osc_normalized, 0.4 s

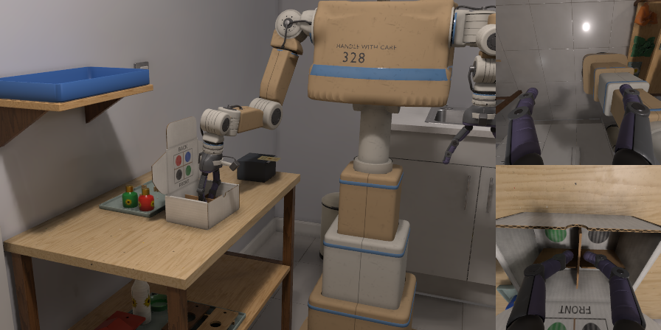R 385 -418 57, -1 -13 -99, 100 -10 0, 15, tips 0 -16 146, 0 16 147. L 279 300 217, 0 0 -100, 0 -100 0, 126, tips 0 75 146, 0 -74 147. Base. Camera 1704 236 574, -89 -36 -27, -37 93 0

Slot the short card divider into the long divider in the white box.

[-0.004, -0.003, -0.015, 0.000, 0.000, 0.000, 0.91, 0.000, 0.031, 0.000, 0.000, -0.030, 0.000, 0.000, 0.000, 0.000, 0.000, 0.000, 0.000, -1.00, 0.000, 0.000, 0.000, 0.000, 0.000, 0.000, 0.000, 0.000, 0.000]
